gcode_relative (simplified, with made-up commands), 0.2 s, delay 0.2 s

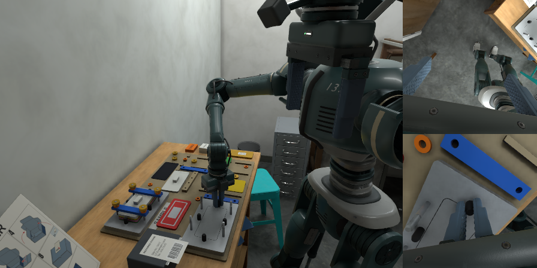R 361 -155 39, 0 0 -100, -96 -29 0, 12. L 330 301 525, 0 0 -100, 0 -100 0, 110. Base. Camera 549 628 649, -16 -91 -39, -98 18 -3

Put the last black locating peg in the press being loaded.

T1 G91 G1 X0.6 Y0.5 Z3.0 A0.6 B0.0 C0.0 S27.1
